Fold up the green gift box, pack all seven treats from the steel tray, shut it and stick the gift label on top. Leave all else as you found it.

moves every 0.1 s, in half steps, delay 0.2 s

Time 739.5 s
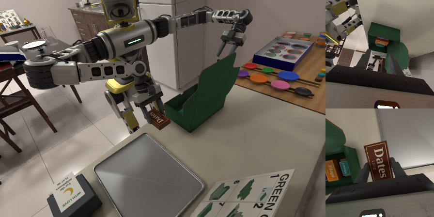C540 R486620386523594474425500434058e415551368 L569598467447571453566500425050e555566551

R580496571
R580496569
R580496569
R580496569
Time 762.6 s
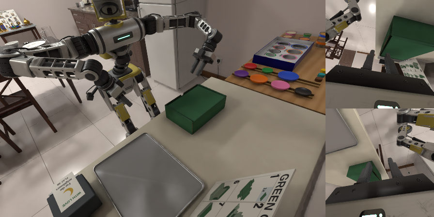C540 R447614400532591527436500577046e356555395 L531615461446571454565500424030e543570556

R451504410468504490500
R449504410466506491500
R450504412468504490500
R452506412468504488500
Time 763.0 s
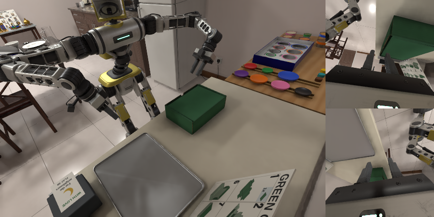C540 R436614380540592507439521576046e344561401 L531616461446571454565500424030e543571556

R452506412468504488500
R447508415468506488500
R443512418466506489500
R439518424466504491500e469528538
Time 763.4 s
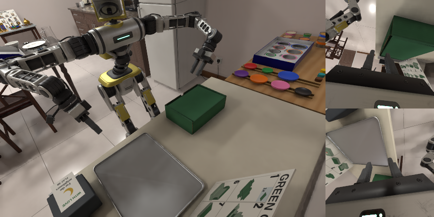C540 R425615361548586483444544570046e336567408 L531616461446571454565500424030e543570556

R436524429468504490500e471530537
R433530434468504488500e471522537
R429536439468504488500
R427538442468504488500
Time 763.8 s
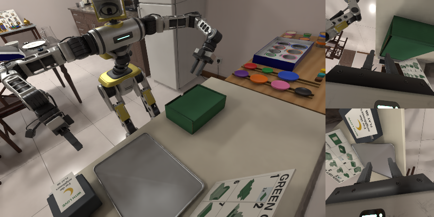C540 R411620344553575461451565558046e329572416 L531615461446571454565500424030e543571556

R433534446470504488500e488502518
R455520467481504493500e494494508
Re499500502
hold
